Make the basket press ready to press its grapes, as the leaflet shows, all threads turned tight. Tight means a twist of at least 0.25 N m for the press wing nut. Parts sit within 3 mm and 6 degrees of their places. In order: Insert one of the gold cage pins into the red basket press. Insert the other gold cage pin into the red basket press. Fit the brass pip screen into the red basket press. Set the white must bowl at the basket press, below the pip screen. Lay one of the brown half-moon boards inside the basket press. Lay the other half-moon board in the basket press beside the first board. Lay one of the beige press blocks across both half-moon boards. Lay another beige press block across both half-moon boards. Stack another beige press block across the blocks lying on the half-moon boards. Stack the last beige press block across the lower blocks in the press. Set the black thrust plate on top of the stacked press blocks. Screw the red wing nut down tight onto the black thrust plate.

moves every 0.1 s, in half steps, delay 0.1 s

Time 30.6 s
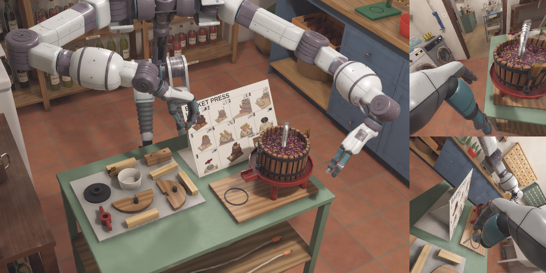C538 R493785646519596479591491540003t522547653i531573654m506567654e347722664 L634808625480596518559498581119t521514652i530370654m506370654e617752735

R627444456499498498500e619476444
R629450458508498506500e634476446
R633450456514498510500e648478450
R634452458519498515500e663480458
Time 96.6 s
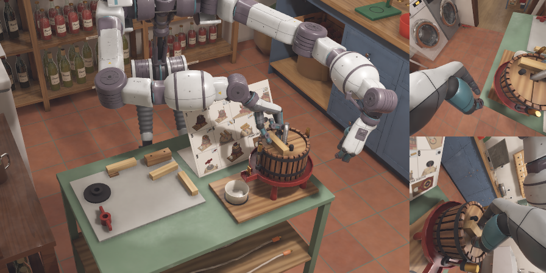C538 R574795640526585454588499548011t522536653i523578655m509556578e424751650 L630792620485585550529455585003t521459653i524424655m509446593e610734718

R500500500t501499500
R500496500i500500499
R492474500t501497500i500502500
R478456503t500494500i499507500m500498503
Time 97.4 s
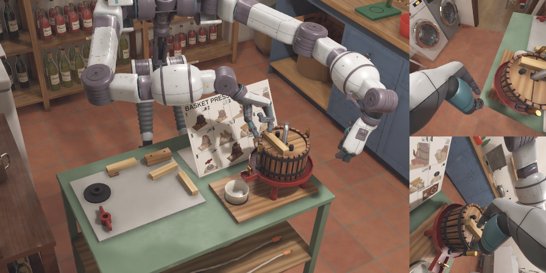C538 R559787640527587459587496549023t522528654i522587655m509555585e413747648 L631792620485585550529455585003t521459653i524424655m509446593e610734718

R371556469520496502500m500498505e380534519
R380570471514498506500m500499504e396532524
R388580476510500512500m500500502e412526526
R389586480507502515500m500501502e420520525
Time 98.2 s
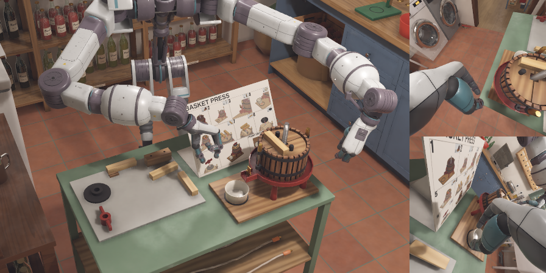C538 R511816633517594471588499548021t522529654i522587655m509555593e373757657 L630792620485585550529455585003t521459653i524424655m509446593e610734718

R400586521501500502500
R415576522
R448566516
R477556507501500502500
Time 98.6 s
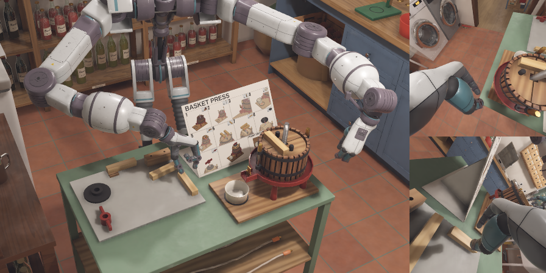C538 R492833637516594471588500548021t522529654i522587655m509555593e356763666 L630792620485585550529455585003t521459653i524424655m509446593e610734718

R496534501
hold
hold
hold
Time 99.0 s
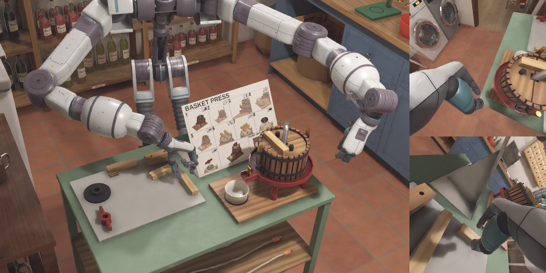C538 R491839637516595472588500548021t522529654i522587655m509555593e355766668 L631792620485585550529455585003t521459653i524424655m509446593e610734718

hold
hold
R500506500t500498500i500502500
R502514499
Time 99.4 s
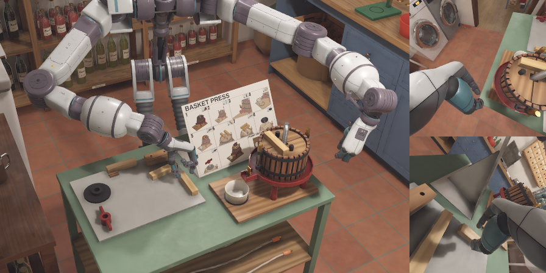C538 R491838637516595472588500548021t522529654i522587655m509555593e355766668 L630792620485585550529455585003t521459653i524424655m509446593e610734718

R500520500e504502499
R499522498
R499524498
R500526500
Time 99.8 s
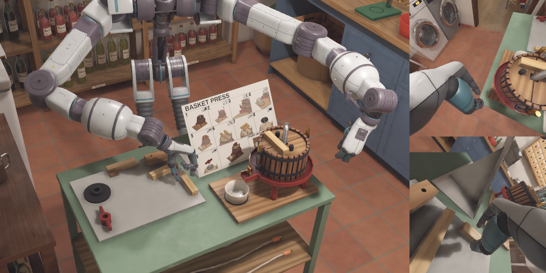C538 R491842637516595472588500548024t522527654i522589655m509555593e355766668 L630792620485585550529455585003t521459653i524424655m509446593e610734718

R500520500
R500514500
R500508500
hold
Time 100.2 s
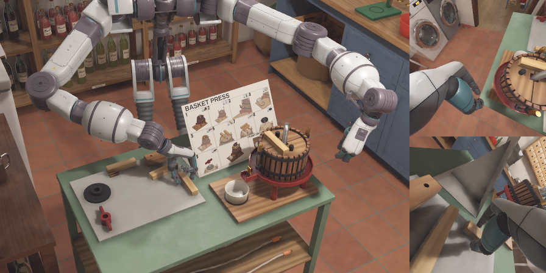C538 R491846637516595472588500548024t522527654i522589655m509555593e356769669 L630792620485585550529455585003t521459653i524424655m509446593e610734718

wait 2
Rt500505500i500495500
Rt500506500i501493500
Rt500506500i501493500
Rt500505500i501493500
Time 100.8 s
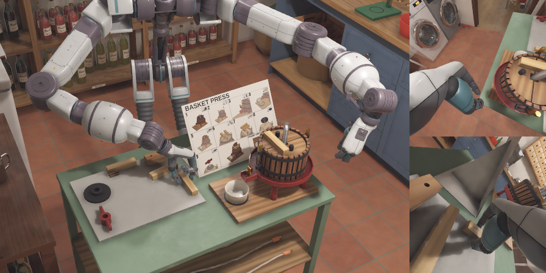C538 R491846637516595472588500548017t522532654i523584655m509555593e356769669 L630792620485585550529455585003t521459653i524424655m509446593e610734718

Rt499505500i500493500
Rt499505500i500493500
Rt500505498i501494498m500500499
Rt501514496i502486495m500500496
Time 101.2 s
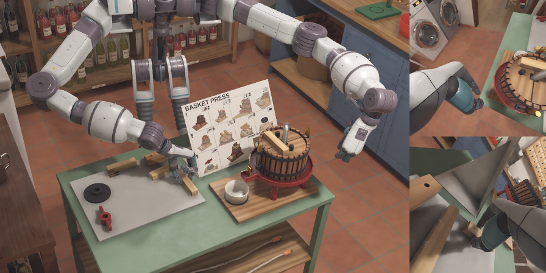C538 R491846637516595472588500548012t521534654i523579656m509555593e356769669 L630792620485585550529455585003t521459653i524424655m509446593e610734718

Rt503522493i504478492
Rt503524493i504477492m500500496
R503488501t503524493i504477492m500500496
R503466501m500500496
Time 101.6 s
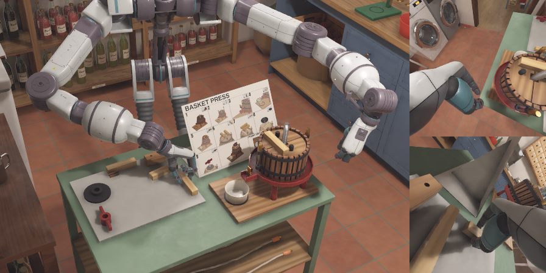C538 R491846637516595472588500548010t521536653i524578655m509555589e356769669 L630792620485585550529455585003t521459653i524424655m509446593e610734718

R511436503m500500496
R528408508m500500496e510462478
R552396519e527458466
R570394529m500500496e544460461
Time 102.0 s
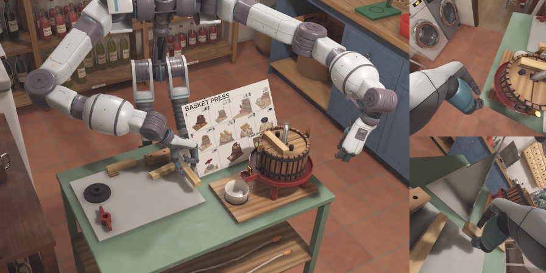C538 R494832638516594471588500548010t521536653i524578655m509555583e356765667 L630792620485585550529455585003t521459653i524424655m509446593e610734718

R583400539e559468461
R588402542m500501497e569468460
R591410549e577470459
R593416550e584472461
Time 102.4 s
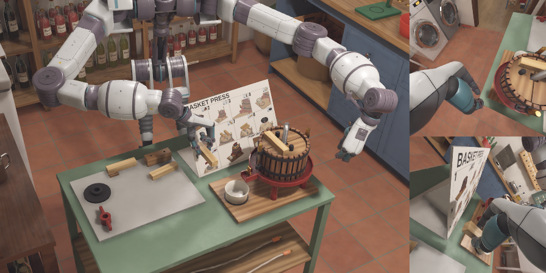C538 R511812646516595471588500548011t521536653i524578655m509556580e367757659 L630792620485585550529455585003t521459653i524424655m509446593e610734718

R597420556e591472463
R599424555e599470467
R601430556e604470472
R605430555e612468476
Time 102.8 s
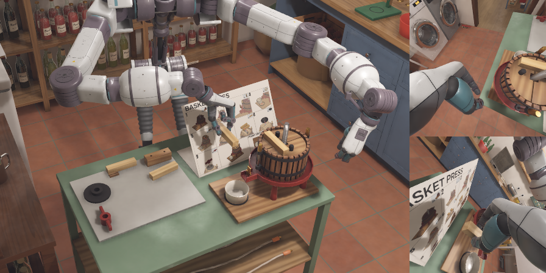C538 R530797657515595472588500548011t521536653i524578655m509556579e385751652 L630792620485585550529455585003t521459653i524424655m509446593e610734718

R607432555e617468480
R610438551e621468485
R616442541e623466493
R621450533
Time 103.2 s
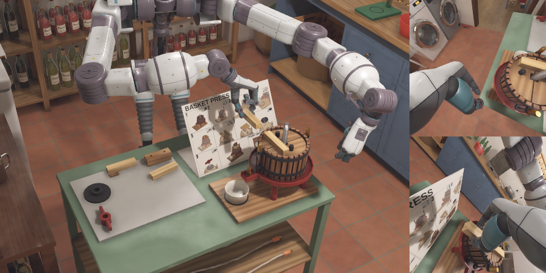C538 R552784667515595472588500548011t521536653i524578655m509556579e408745647 L630792620485585550529455585003t521459653i524424655m509446593e610734718

R625458518
R628472494
R620492461
R601516429e586500521
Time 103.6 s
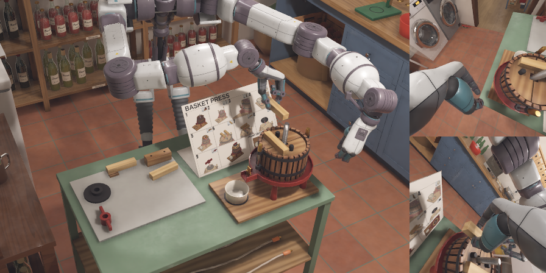C538 R577776669515595472588501548011t521536653i524578655m509556579e434739649 L630792620485585550529455585003t521459653i524424655m509446593e610734718

R572538408499502496500e558512518
R544552405
R517558426
R498554454
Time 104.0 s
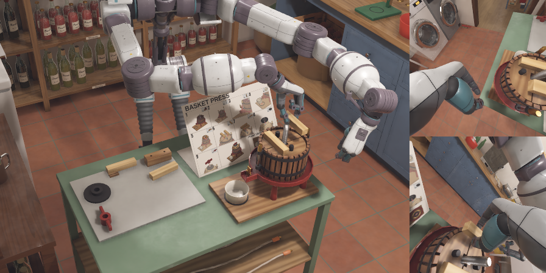C538 R591784653515595472588500548011t521536653i524578655m509556579e448741653 L630792620485585550529455585003t521459653i524424655m509446593e610734718

R492540480497500499500
R491522492
hold
hold
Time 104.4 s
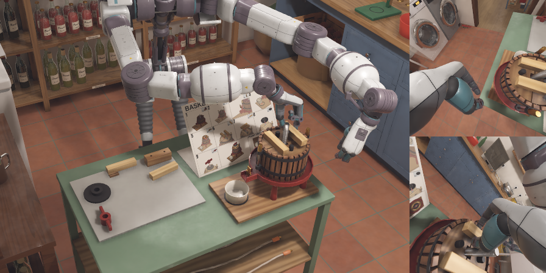C538 R590790649516595472588500548011t521536653i524578655m509556579e448746654 L630792620485585550529455585003t521459653i524424655m509446593e610734718

Rt504524492m500500499
hold
R500500500
R500504500500502500500
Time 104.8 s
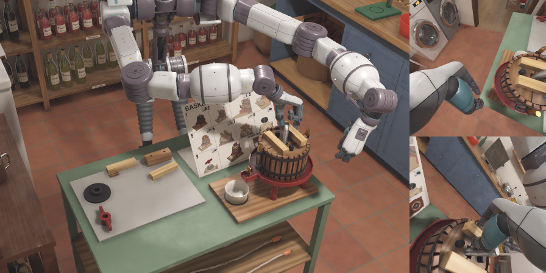C538 R590791649516595471588500548011t522536653i524578655m509556578e447746654 L630792620485585550529455585003t521459653i524424655m509446593e610734718

R497510499501506497500
R495516497501508496500
R495516497
R498514501499502498500
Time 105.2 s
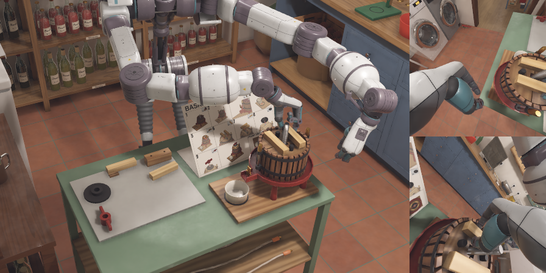C538 R590793649516594471590498544011t522536653i524578655m509556578e446748653 L630792620485585550529455585003t521459653i524424655m509446593e610734718

R500512500
R500510500
hold
hold
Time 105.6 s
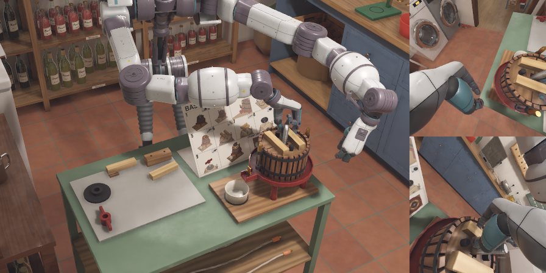C538 R589795649516594471590498544011t522536653i524578655m509556578e445750654 L630792620485585550529455585003t521459653i524424655m509446593e610734718

R500502500t503518495i503482494
Rt501506499i501494499
Rt500499500i500501500
hold
R500500500t500499500
R500494500i500500499
R499474503t500497500i499502500e498480494
R490454509500502500500t500494500i499507500m500499504e491470490
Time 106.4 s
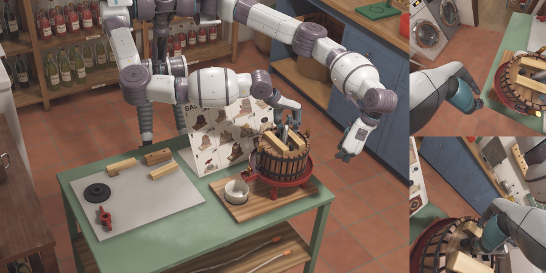C538 R589795649516594471590498544014t522534653i524580655m509556578e445750654 L630792620485585550529455585003t521459653i524424655m509446593e610734718

R460446527501506497500i499507500m500498508e457474482
R431454540505510494500t500498500i499504500m500499510e426488479
R441474531505510496500m500499509
Rm500500506
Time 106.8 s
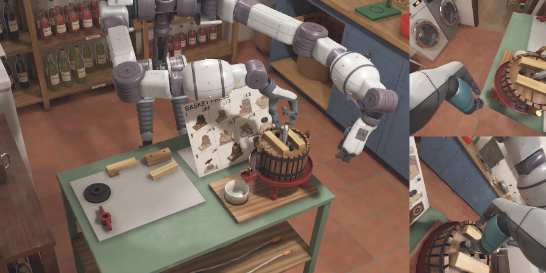C538 R583786653517594471591496540022t522528653i523587655m509554586e438745650 L631793620485585550529455585003t521459653i524424655m509446593e610734718

Rt500501500
R506504498m500501502
hold
hold
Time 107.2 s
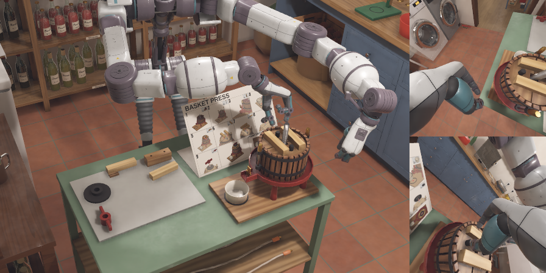C538 R579785655517595472592495538021t522529653i522587655m509554592e434745650 L630792620485585550529455585003t521459653i524424655m509446593e610734718

hold
R496496499
hold
hold
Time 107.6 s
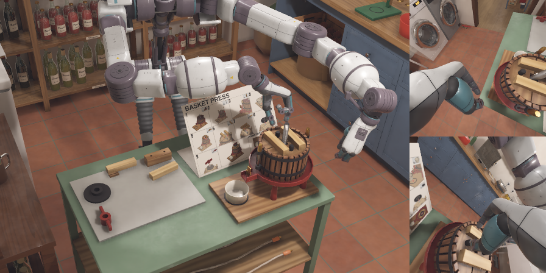C538 R579784655517595472592495538021t522530653i522587655m509555592e434745650 L630792620485585550529455585003t521459653i524424655m509446593e610734718

hold
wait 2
Rt500499500i500502500m499500501
Rt499490502i500512502m499498512
Rt500476502i503525502m498514539
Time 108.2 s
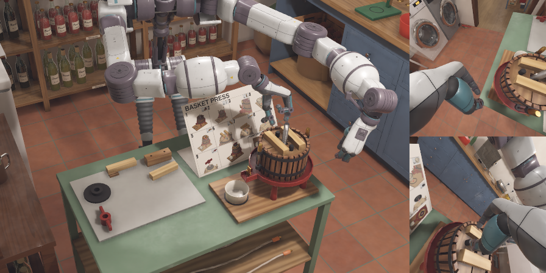C538 R579784655517595472592495538021t522530653i522587655m509555592e434745650 L630792620485585550529455585003t521459653i524424655m509446593e610734718

Rt500463499i503534499m497551557
Rt501470498i505529497m498567548
Rt500479497i506517497m499554522
Rt500490498i504508498m500528503
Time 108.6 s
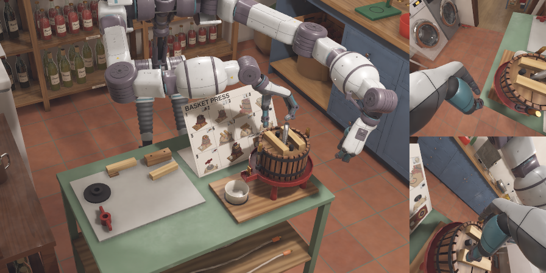C538 R579784655517595472592495538093t522496654i525622655m506596651e434745650 L630792620485585550529455585003t521459653i524424655m509446593e610734718

Rm500515499
Rm500510500
hold
hold
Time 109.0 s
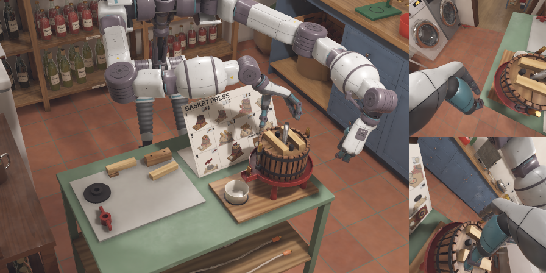C538 R579784655517595472592495538119t522486652i529630653m506628655e434745650 L630792620485585550529455585003t521459653i524424655m509446593e610734718

hold
R472500505501504497500t500507501i500494501m500497499
R440500508503508495500t500511501i500490501m500494499
R401506506503518491500t500513501i500488501m500491500
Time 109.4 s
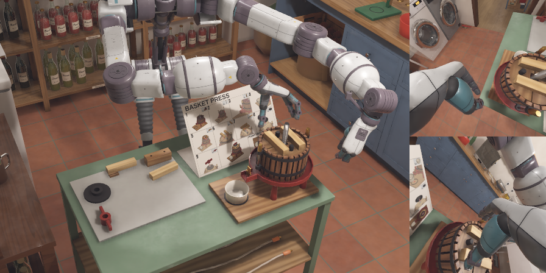C538 R576784655517595472593494536117t522490653i529626654m506628654e433745649 L631792620485585550529455585003t521459653i524424655m509446593e610734718

R377516503505524488500t500512500i500489500m500490500
R364530501503532484500t500511500i500490500m500489500e348550510
R363538497503534482500t499511500i500490500m500489500
R367544496502538480500t500511500i500489500m500489500
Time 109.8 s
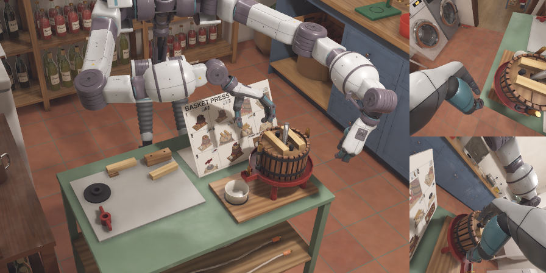C538 R552788655521593471597484519088t522505653i529611655m506616654e407753649 L630792620485585550529455585003t521459653i524424655m509446593e610734718

R368550493505540482500t500511500i500489500m500489500
R369552491509540481500t500511500i500489500m500489500
R370554486515540481500t500503500i500495500m500489500
R369556484524542482500t500502500i501495500m500495500e364558587
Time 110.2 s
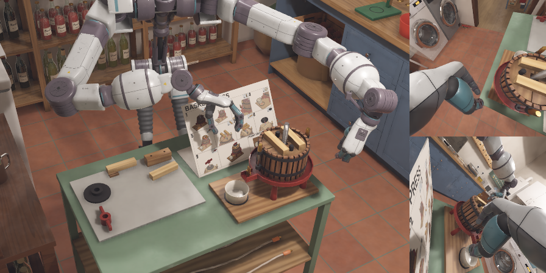C538 R526797653526591469595470491061t521518653i529598655m506602654e377769660 L631792620485585550529455585003t521459653i524424655m509446593e610734718

R371558482533542485500t500502500m500495500e370536587
R374558479542540487500i500498500m500497500e379514582
R375562476548538491500i500498500m500499500e390498576
R377564476551538497500t500508499i500494499m500497499e401482566
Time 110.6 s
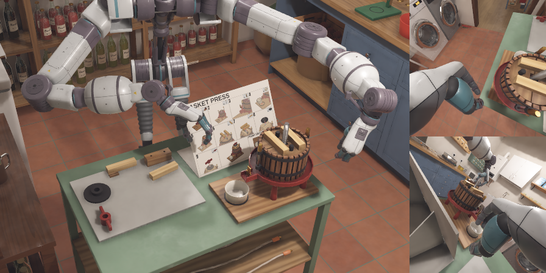C538 R500808650529594484584467458055t521520653i530595655m506596654e350777677 L630792620485585550529455585003t521459653i524424655m509446593e610734718

R378564473552536498500t500499500i500499500m500501500e412470561
R381568474551534501500t500499500i500502500m500499500e421464556
R383572474545530503500m500500501e432464551
R397572480537524503500
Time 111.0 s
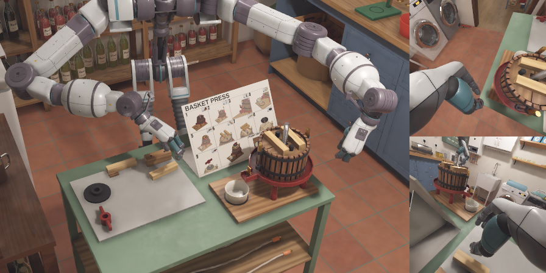C538 R476822646530595511570486430053t521521653i530594654m506595654e331772690 L630792620485585550529455585003t521459653i524424655m509446593e610734718

R417572482526520504500
R451564490516512503500
R480552496507506502500
R497530499
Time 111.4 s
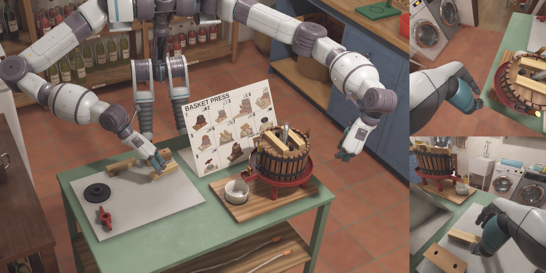C538 R461835644530593523562500421054t521521653i530595654m506595655e323769697 L630792620485585550529455585003t521459653i524424655m509446593e610734718

hold
hold
R501500502
hold
R502508499t500504500i500497500m500496500
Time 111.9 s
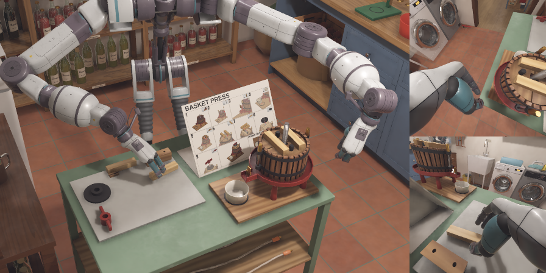C538 R461838644530593523561500421054t521521653i530595654m506595655e323770698 L630792620485585550529455585003t521459653i524424655m509446593e610734718

R502520499t500505500i500495500m500495500
R503530501t500505500m500495500
R503532501t500504500i500495500m500495500
R502528499t500504500i500496500m500495500
